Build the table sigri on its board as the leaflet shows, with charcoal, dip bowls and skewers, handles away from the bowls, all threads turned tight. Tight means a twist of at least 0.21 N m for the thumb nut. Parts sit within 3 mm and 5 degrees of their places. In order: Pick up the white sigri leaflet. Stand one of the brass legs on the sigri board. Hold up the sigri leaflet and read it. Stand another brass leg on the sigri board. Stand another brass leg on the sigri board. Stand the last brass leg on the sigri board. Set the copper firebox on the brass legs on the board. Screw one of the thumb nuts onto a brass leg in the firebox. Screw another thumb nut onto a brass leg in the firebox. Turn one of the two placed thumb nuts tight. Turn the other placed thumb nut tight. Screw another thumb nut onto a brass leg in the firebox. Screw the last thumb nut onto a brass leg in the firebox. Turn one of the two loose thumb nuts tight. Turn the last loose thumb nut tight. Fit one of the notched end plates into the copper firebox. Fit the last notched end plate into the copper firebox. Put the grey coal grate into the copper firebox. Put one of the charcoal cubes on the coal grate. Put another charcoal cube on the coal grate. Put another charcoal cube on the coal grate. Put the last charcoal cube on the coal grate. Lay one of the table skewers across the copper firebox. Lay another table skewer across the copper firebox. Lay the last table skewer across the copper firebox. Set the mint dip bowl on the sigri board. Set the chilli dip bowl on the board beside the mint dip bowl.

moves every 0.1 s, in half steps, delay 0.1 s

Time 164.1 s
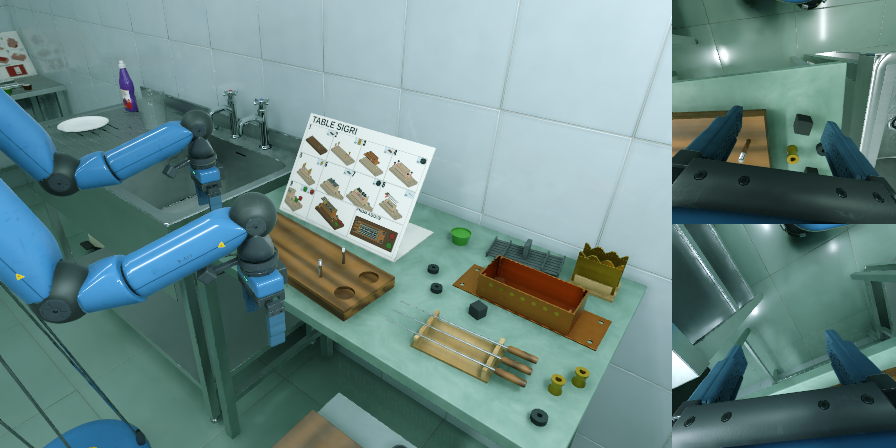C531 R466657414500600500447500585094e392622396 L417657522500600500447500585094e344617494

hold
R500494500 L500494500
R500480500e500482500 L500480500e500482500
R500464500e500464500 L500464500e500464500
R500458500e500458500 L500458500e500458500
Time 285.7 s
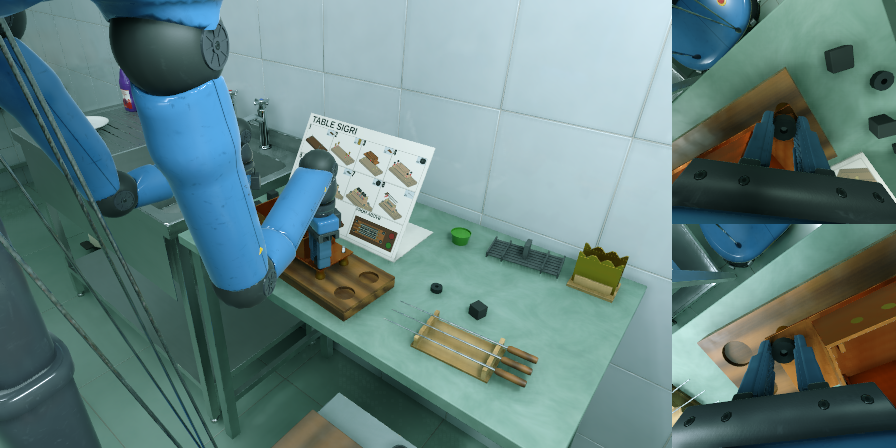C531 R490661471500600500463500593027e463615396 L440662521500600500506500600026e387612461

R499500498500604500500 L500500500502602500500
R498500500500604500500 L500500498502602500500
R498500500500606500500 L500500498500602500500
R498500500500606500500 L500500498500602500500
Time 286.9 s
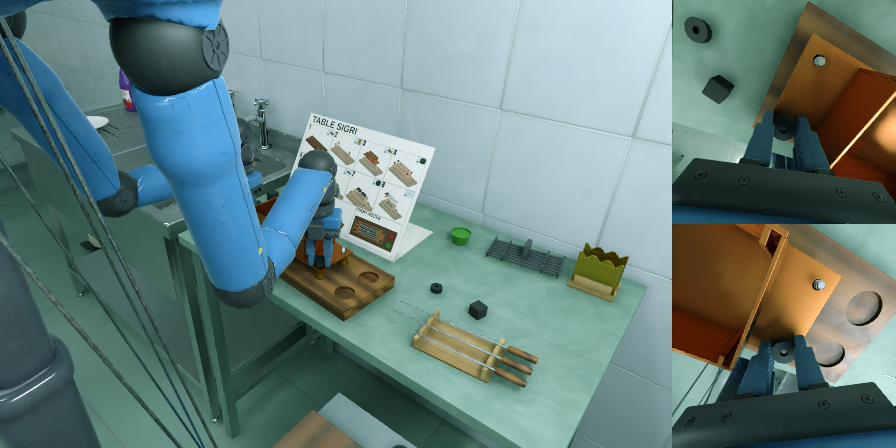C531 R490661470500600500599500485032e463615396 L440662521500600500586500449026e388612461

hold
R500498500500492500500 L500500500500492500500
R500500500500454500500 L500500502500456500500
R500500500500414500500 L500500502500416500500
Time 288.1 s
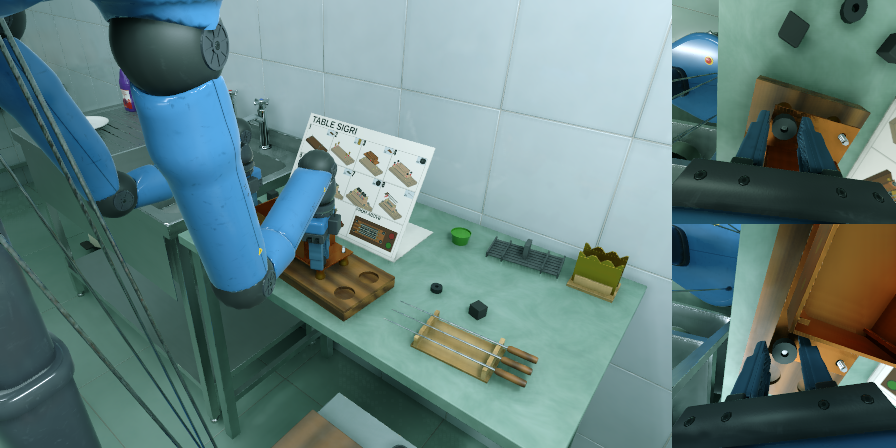C531 R490661470500600500516500599036e463615396 L440662521500600500555500584035e387612461

R500498500498394500500 L500500500498398500500
R500498500500394500500 L500500500498398500500
R500500500500396500500 L500498500500398500500
R500500498500396500500 L500498500500398500500
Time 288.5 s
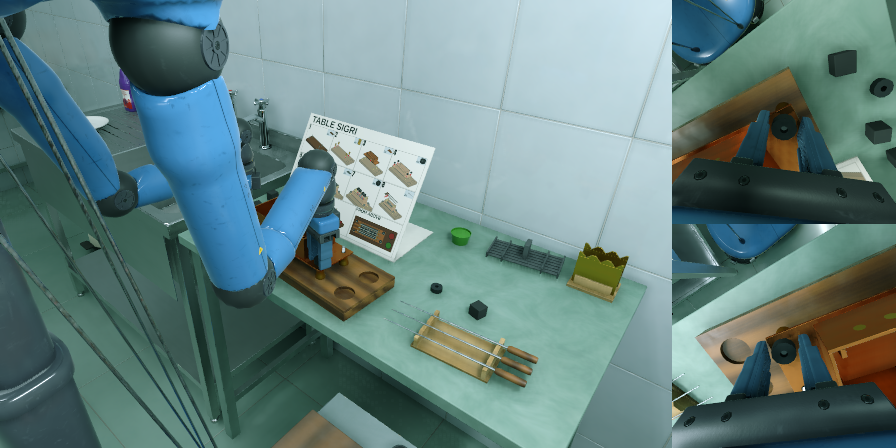C531 R490661471500600500439500579036e463615396 L440662521500600499479500598035e388612462

R500500500500394500500 L498500500500398500500
R500500500500394500500 L498500500500398500500
R500498500500396500500 L500500498500398500500
R500498500500396500500 L500500500500398500500
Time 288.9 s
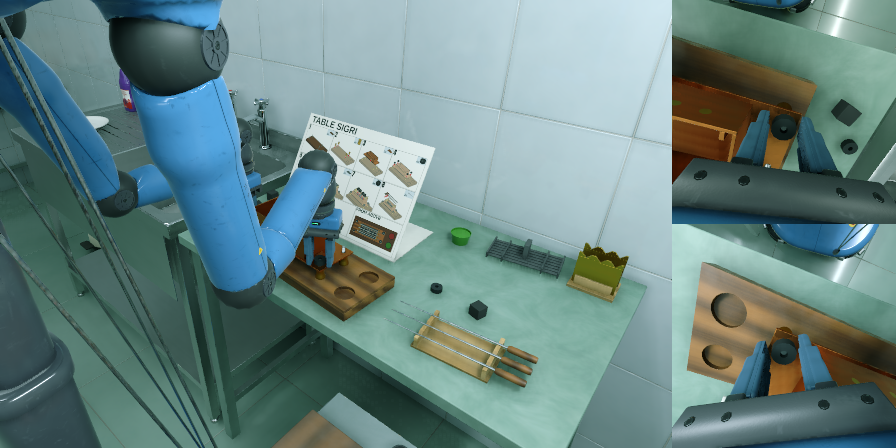C531 R490661471500600500400500510036e463615396 L440662521500600500416500554035e388612461

R500500500500396500500 L500500500500398500500
R500500500500396500500 L500498500500398500500
R500500500500394500500 L500498500500398500500
R500500498500394500500 L500500500500398498500
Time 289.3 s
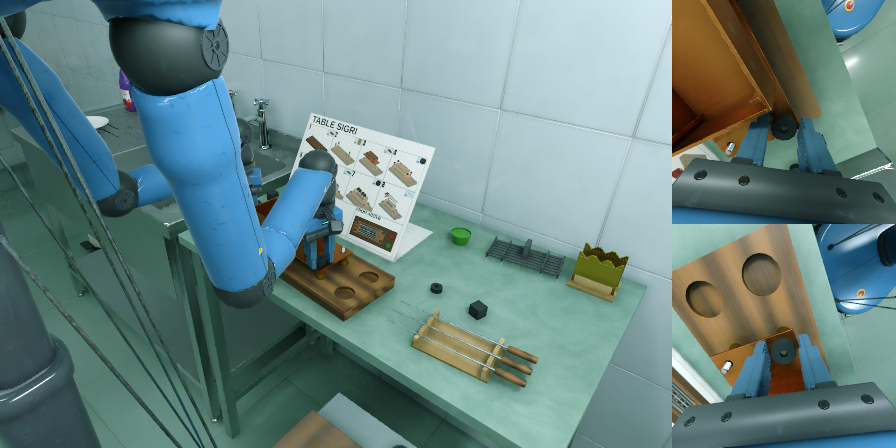C531 R490661471500600500424500435036e463615396 L440662521500600500403500478035e388612462

R499500498500396498500 L500500500500398498500
R498498500500396498500 L500500498500398500500
R500498500500394500500 L500498500500398500500
R500500500500394500500 L500500500500400500500
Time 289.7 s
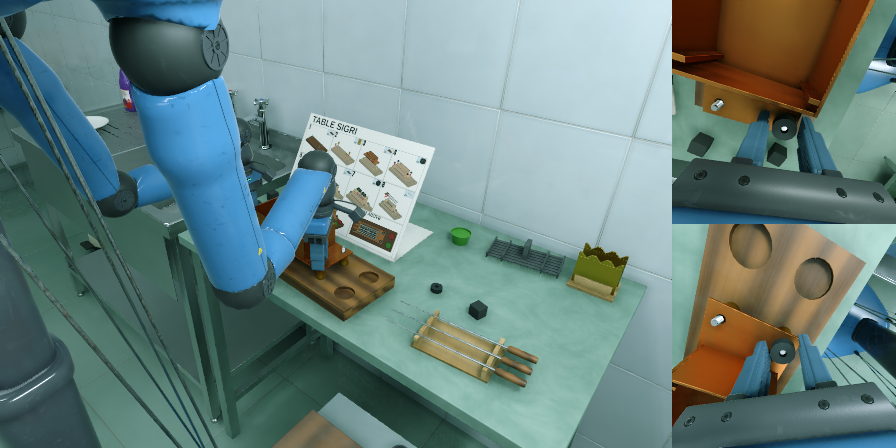C531 R490661470500600500495500400036e463615396 L440662521500600500448500415035e388612461

R500500500500396500500 L500500500500398500500
R500500500500402500500 L500500500500404500500
R500500500500440500500 L498498500500442500500
R500498500500480500500 L498498500500482500500
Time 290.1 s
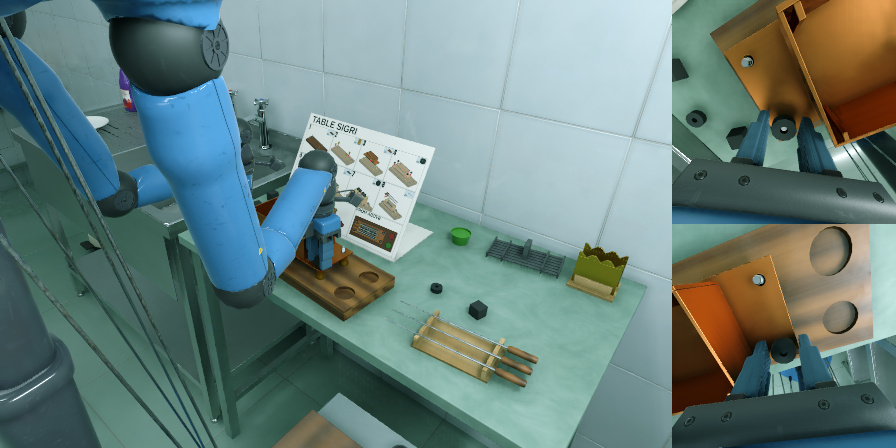C531 R490661470500600500568500426036e463615396 L440662521500600500521500402035e388612461

R500498500
R500500500500500500480 L500500498500500500480
hold
L500500500
